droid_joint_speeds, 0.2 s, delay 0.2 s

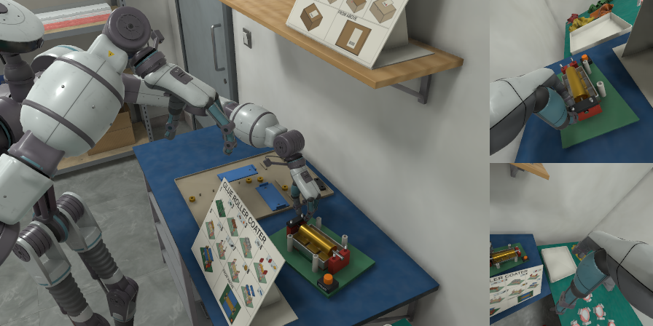R joints 105 38 -60 109 70 -106 61, 637 -106 645, 0 0 -100, 100 0 0, 119, tips 21 -14 152, 30 130 154, 6 130 155. L joints 55 53 -54 84 73 -51 -5, 743 341 99, -7 -6 -100, -88 47 4, 6, tips 22 -40 153, 23 -78 155, 9 -56 78. Torso joints 560. Base. Camera 1058 -808 1118, -34 76 -56, 92 38 -6

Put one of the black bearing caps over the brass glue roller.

[0.00, 0.00, 0.00, -0.01, 0.00, 0.00, 0.00, 0.00, 0.000, 0.000, 0.000, 0.000, 0.000, 0.000, 0.000, 0.000, 0.000, 0.00, -0.01, 0.00, -0.02, 0.01, 0.00, -0.01, 1.00, 0.004, -0.006, -0.002, 0.000, 0.000, 0.000, 0.000, 0.000, 0.000, 0.000, 0.000, 0.000, 0.00]
